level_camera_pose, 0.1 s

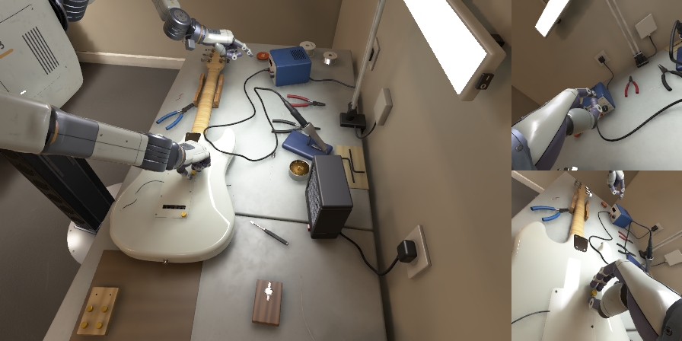R -176 635 487, 0 100 0, 47 0 88, 17, tips 15 31 124, 24 63 125, 6 64 125, -10 40 66, -21 39 60. L -79 578 938, 36 93 9, -90 37 -22, 0, tips 33 -78 94, 29 -110 121, 5 -40 64, -10 -37 59, -22 -37 54. Base. Camera 716, 0 79 61, 100 0 0
R456659372500600500547500588017t500500500i500500500m500500500r500500500l500500500 L480645485536593509410537478000t500500500i500500500m500500500r500500500l500500500 B500500500

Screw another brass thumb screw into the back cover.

R456659372500600500539500592017t500499501i499501501m500501500
